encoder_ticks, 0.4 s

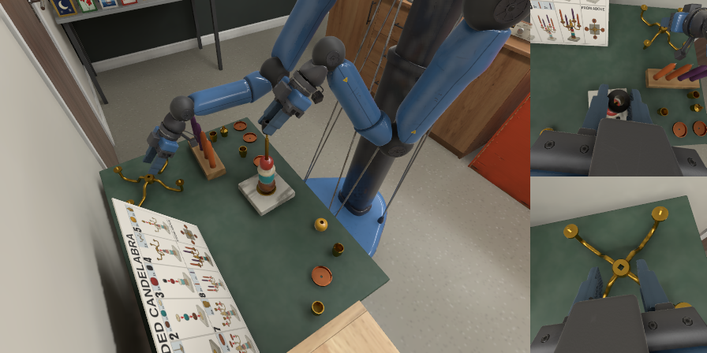R joints 2 26 66 1 -50 -2, 740 -229 838, 67 0 -75, 0 -100 0, 48. L joints -42 3 138 -21 -103 20, 437 0 1039, 66 -12 -74, -17 -98 0, 28. Torso joints 676. Base. Camera 739 485 1519, -33 -54 -77, -86 52 0
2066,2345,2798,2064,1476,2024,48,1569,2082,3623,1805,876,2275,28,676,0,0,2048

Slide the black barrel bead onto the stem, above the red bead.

2066,2345,2799,2064,1476,2024,48,1570,2072,3615,1808,894,2281,21,676,0,0,2048
